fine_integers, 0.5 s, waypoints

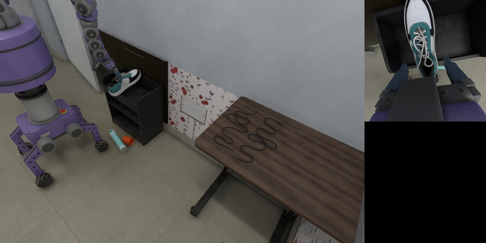R 482 -128 564, 37 3 -93, 6 -100 0, 94. Base. Camera -96 -1296 1342, 53 47 -70, 70 -71 5
48152,-12761,56432,-30701,-961,-5818,9400,0,0,0

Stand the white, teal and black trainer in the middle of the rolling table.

51877,-11935,49892,-30796,-1168,-5661,9400,-2,-1,-1
